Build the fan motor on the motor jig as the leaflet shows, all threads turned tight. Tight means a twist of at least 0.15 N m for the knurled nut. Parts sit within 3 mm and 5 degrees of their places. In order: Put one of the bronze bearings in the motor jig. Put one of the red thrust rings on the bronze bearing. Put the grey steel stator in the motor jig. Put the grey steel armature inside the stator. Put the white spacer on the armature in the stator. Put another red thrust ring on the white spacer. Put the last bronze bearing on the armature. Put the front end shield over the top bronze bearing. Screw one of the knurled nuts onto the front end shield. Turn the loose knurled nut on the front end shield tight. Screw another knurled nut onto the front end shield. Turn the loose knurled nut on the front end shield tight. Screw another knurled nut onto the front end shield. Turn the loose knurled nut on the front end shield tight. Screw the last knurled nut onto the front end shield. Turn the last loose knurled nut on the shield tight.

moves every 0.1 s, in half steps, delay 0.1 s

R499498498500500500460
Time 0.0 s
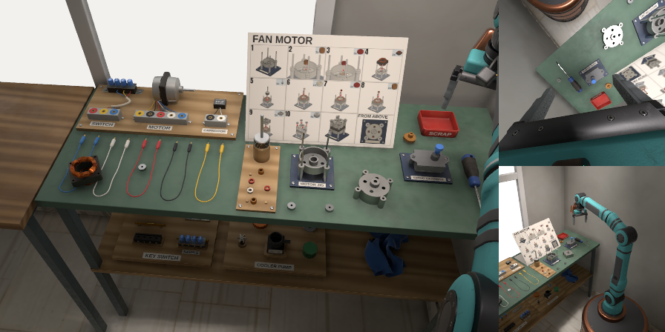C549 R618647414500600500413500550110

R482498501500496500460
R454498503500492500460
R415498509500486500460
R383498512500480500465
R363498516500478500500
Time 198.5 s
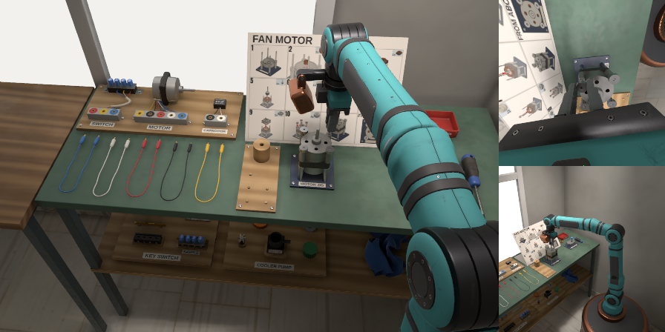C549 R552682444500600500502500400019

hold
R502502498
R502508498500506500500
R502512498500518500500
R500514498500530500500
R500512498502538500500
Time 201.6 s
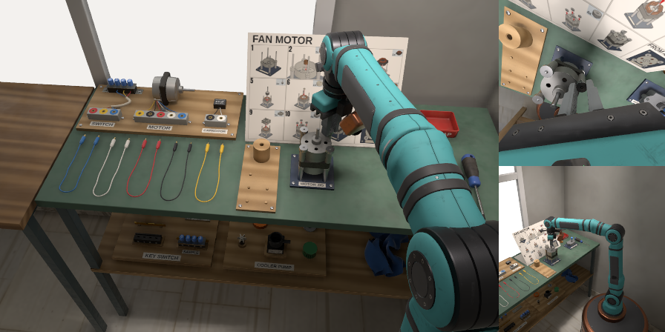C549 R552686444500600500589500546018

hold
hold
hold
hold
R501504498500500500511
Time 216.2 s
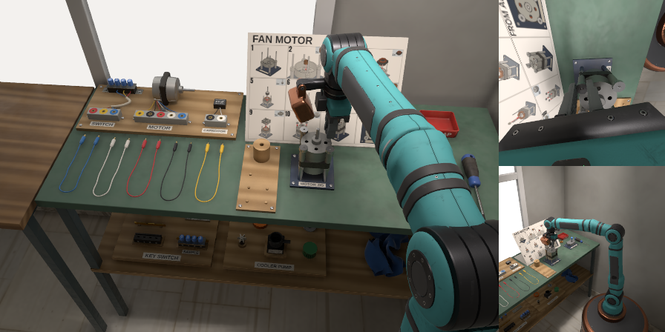C549 R552688444500600500497500400018

R500496498500656500500
R501496497500656500500
R500496497500656500500
R501496498500656500500
R501496498500656500500
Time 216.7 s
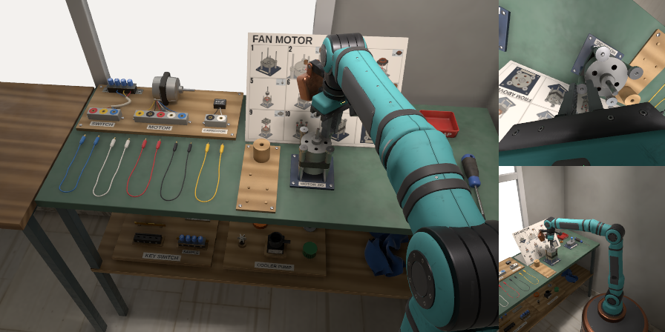C549 R552688444500600500412500453018

R501496498500656500500
R500496498500656500500
R500496498500656500500
R501496497500656500500
R501496497500656500500
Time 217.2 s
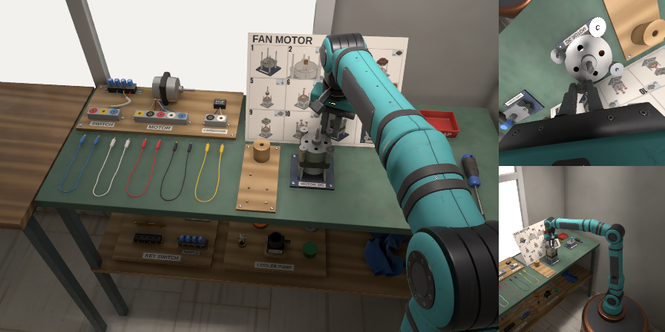C549 R552688444500600500415500553018

R501496499500656500500
R501496498500648500500
R501496498500610500500
R500496498500564500500
hold
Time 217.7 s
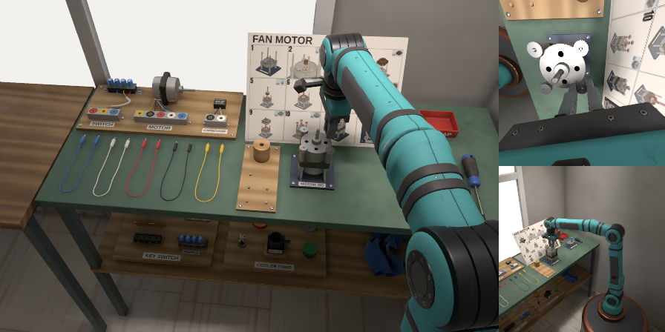C549 R552688444500600500498500600018

hold
R502496498
hold
R502496498500492500511
R502496498500454500500
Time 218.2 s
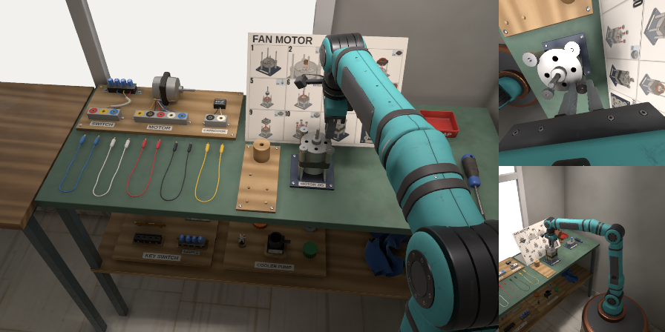C549 R552688444500600500509500600018

R502496498500408500500
R500498498500372500500
R500498498500354500500
R501496496502348501500
R500496496502344501500
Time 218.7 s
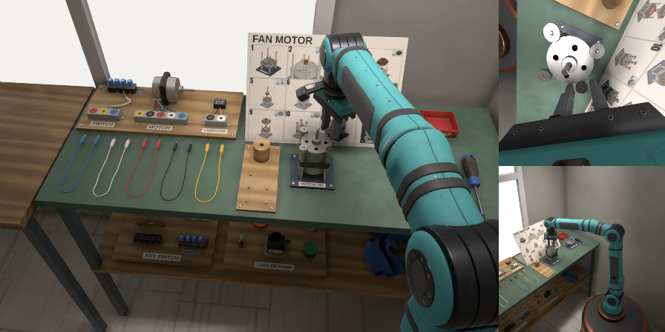C549 R552688445500600499446501584029

R501496496502344501500
R500498497500344500500
R501498497500344500500
R501498498500344500500
R500496498500344500500
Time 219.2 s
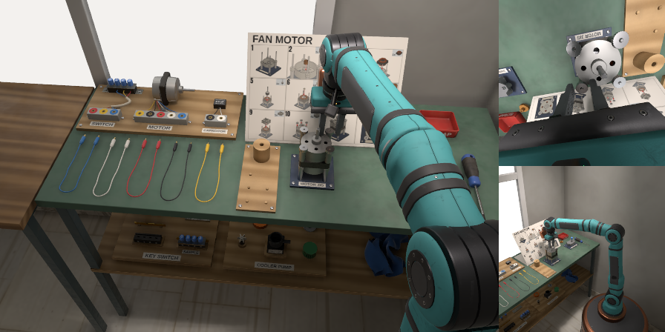C549 R552688444500600500400500495029

R500496498500344500500
R501498498500344500500
R501498498500344500500
R500498497500344500500
R501496497501344502500
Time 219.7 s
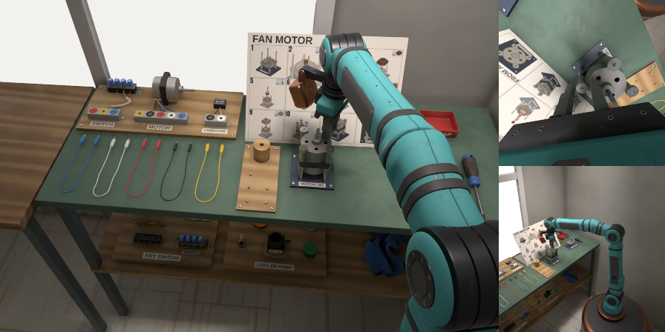C549 R552688444501600500454500411029

R501496497498344501500
R502496498500344500500
R500498498500344500500
R501498498500344500500
R502498496500344500500
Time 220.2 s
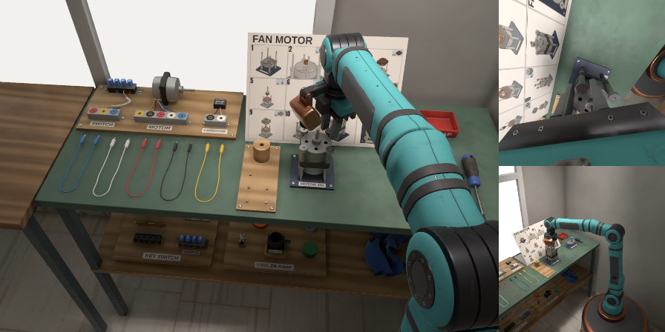C549 R552687445500600500554500416029

R502498497500360500470
R500498497500438500500
R501496497500528500500
R501496497500602500500
R501496497500638500500
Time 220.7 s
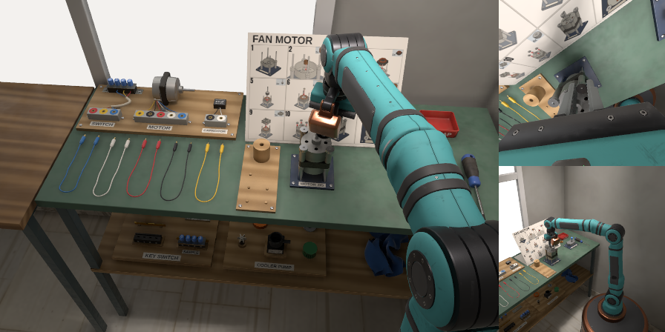C549 R552688445500600500588500453020

R501496497500650500500
R500496497500654500500
R499496497499656502500
R501496498499656502500
R500496498500656502500
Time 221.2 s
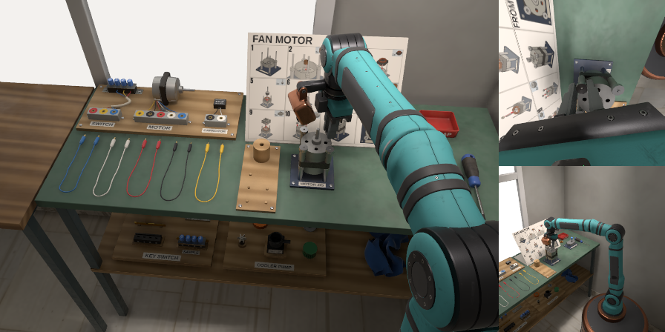C549 R552688444500600500518500402020

R500496498500656500500
R500496498500656500500
R501496497500656500500
R500496497500656500500
R501496498500656500500
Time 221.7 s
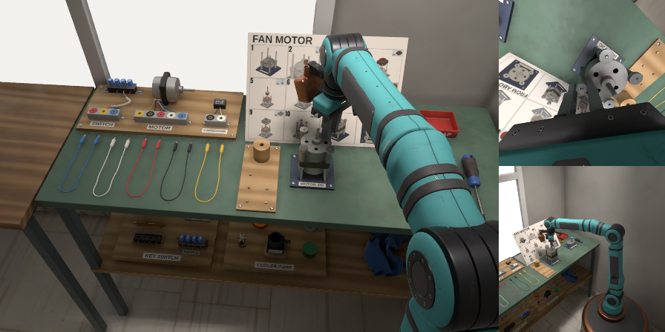C549 R552688444500600500417500444020

R501496498500656500500
R501496498500656500500
R500496498500656500500
R500496498500656500500
R501496497500656500500
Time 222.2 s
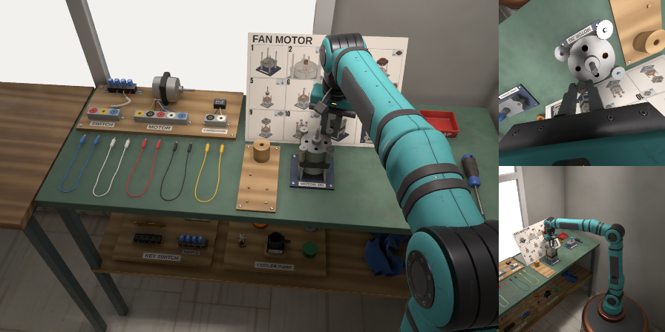C549 R552688444500600500410500543020

R501496497500656500500
R501496499500656500500
R501496498500648500500
R501496498500610500500
hold
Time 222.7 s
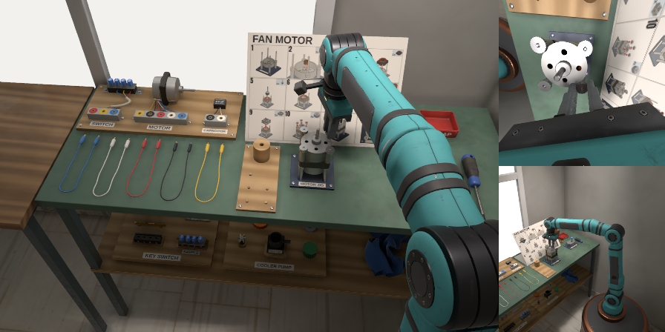C549 R552688444500600500490500600020

R502496498500528500500
hold
hold
hold
R502496498500452500510
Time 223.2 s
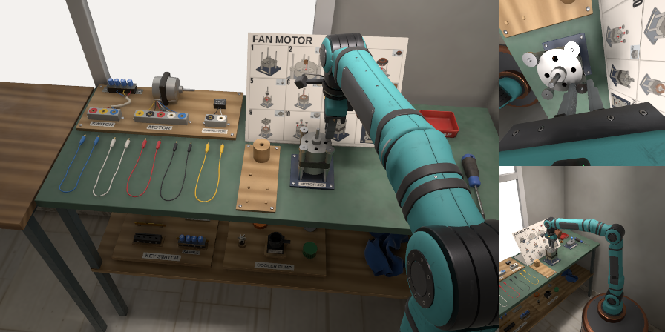C549 R552688444500600500510500600020

R502496498502406500500
R500496498500366500500
R500496496502352500500
R499496496500346500500
R502498496500344500500
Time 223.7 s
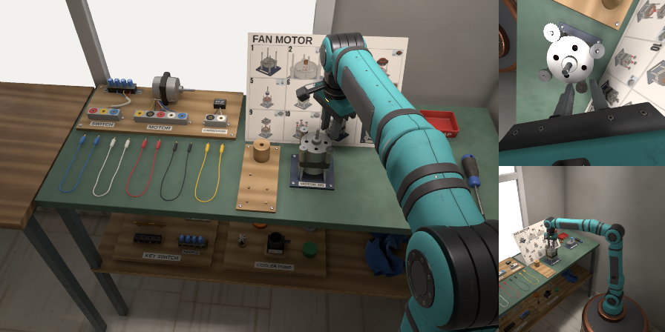C549 R552687445500600500446500584030

R500498497500344500500
R502498499500344500500
R501496497501344502500
R501496498501344502500
R500496498500344502500
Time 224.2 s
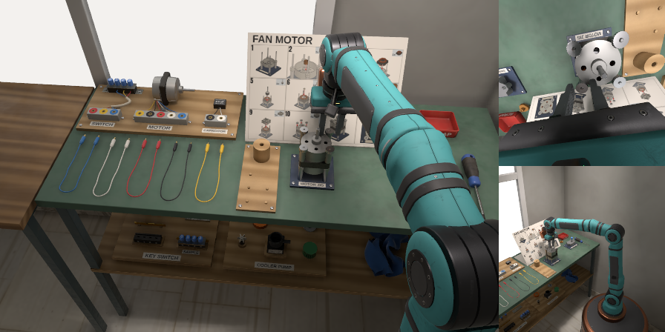C549 R552687444500600500400500495030

R500498498502344500500
R501498498502344501500
R502498497500344500500
R501498496500344500500
R501498497500344500500
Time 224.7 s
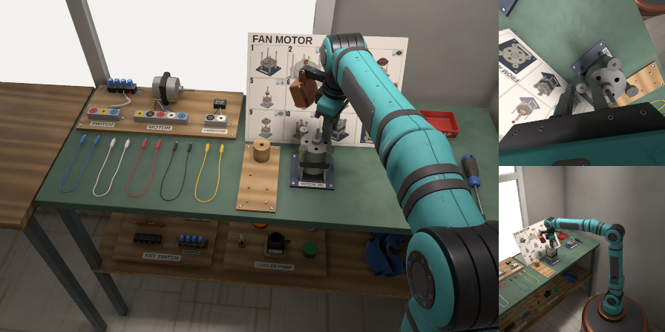C549 R552687444500600500454500411030

R499496498500344500500
R500496498500344500500
R500496498500344500500
R501498498500344500500
R502498496500344500500
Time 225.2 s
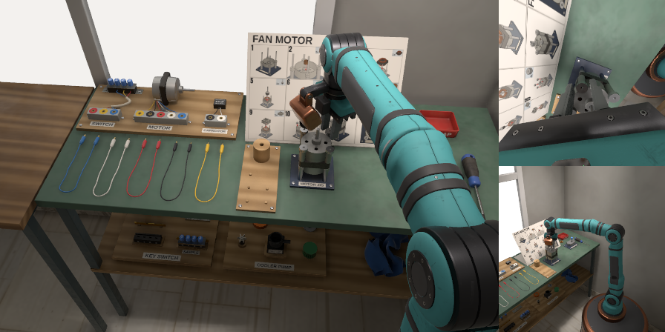C549 R552687444500600500554500416030

R503498497500360500470
R500498497500438500500
R501496497500528500500
R501496497500602500500
R501496497500638500500
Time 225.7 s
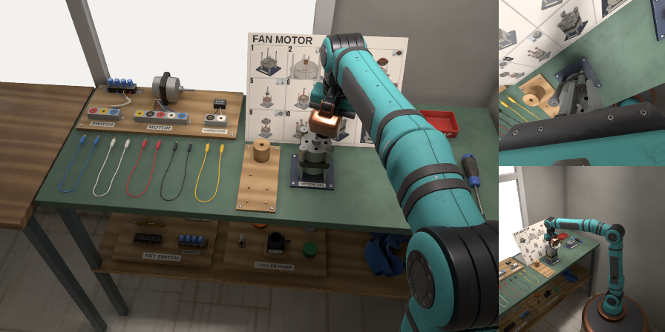C549 R552688444500600500588500453019

R501496497500652500500
R500496497500654500500
R501496498500656500500
R501496498500656500500
R500496498500656500500
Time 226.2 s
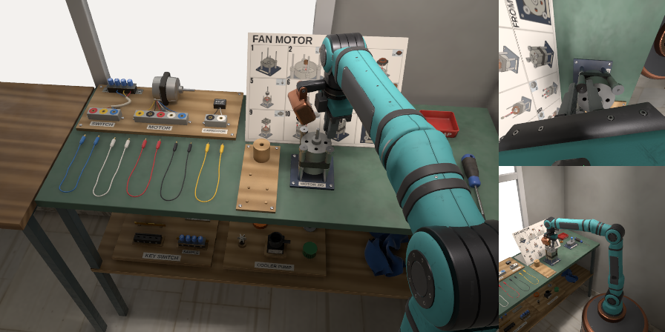C549 R552688444500600500507500400019

R500496498500656500500
R501496498500656500500
R501496497500656500500
R500496497500656500500
R501496498500656500500
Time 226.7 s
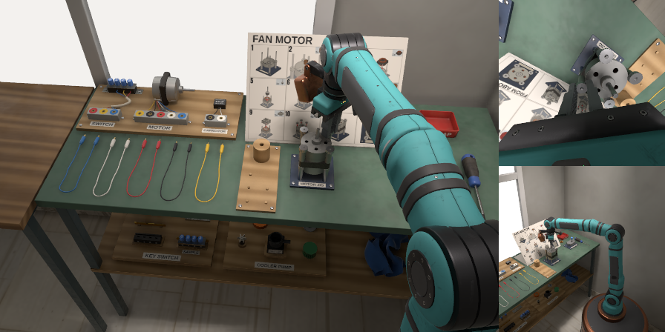C549 R552688444500600500417500444018

R501496498500656500500
R501496498500656500500
R500496498500656500500
R502496498500656500500
R501496497500656500500
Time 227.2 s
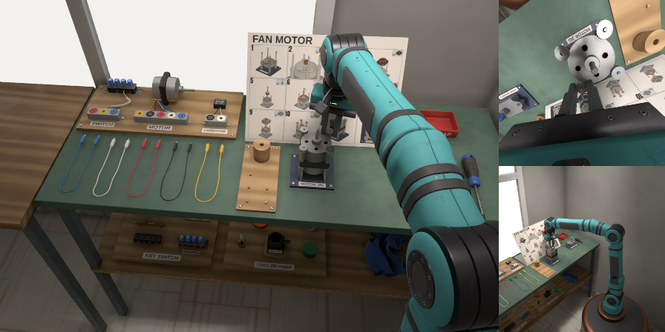C549 R552688444500600500410500543018

R501496497500656500500
R500496497500656500500
R499496497500648500500
R501496498500610500500
R500496498500566500500
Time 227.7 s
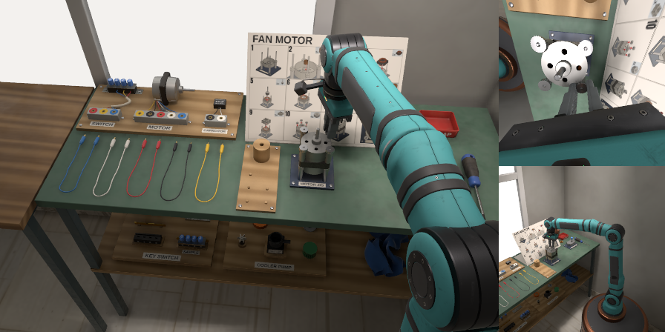C549 R552688444500600500489500599019

hold
hold
R500496498500506500500
hold
hold
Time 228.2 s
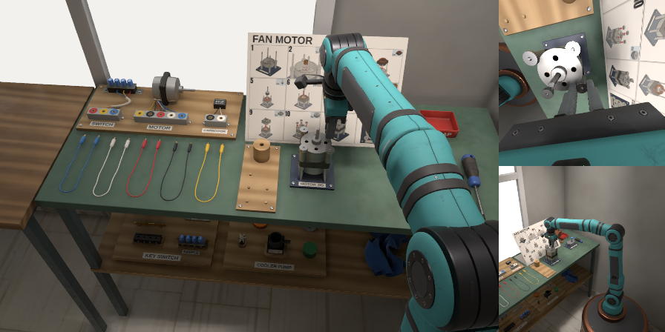C549 R552688444500600500508500600019

R502496498500502500511
hold
hold
hold
R500494496
R500474496
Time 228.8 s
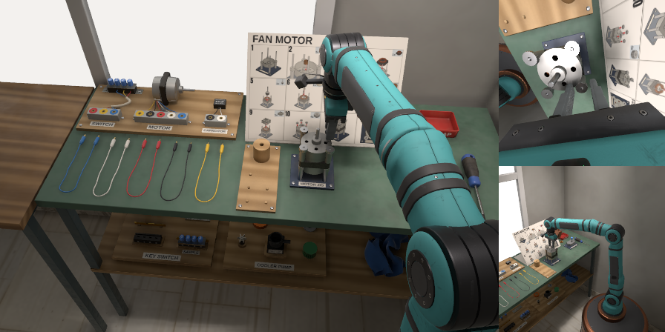C549 R552687445500600500509500600030

R497450492
R492416479
R485390463
R479376450
R477374442
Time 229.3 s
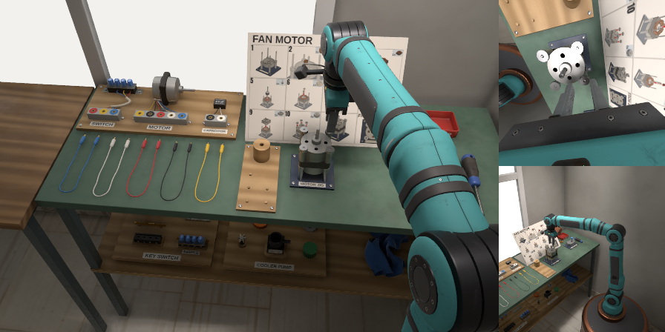C549 R551678442500600500509500600030

R479398444
R482428451
R487458467
hold
hold
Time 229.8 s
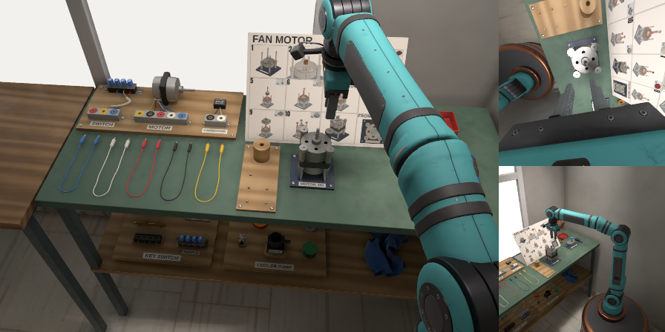C549 R547659433500600500509500600030

hold
hold
hold
hold
R502498496
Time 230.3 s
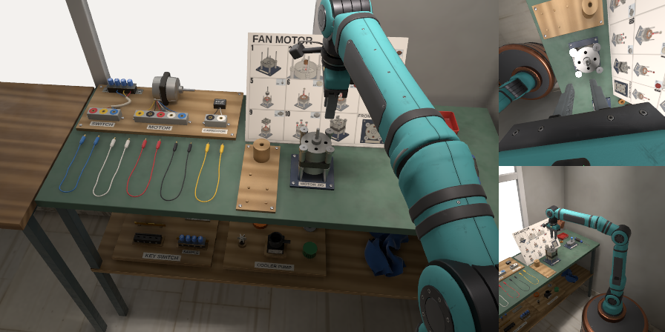C549 R546659432500600500509500600030

hold
hold
R502496496
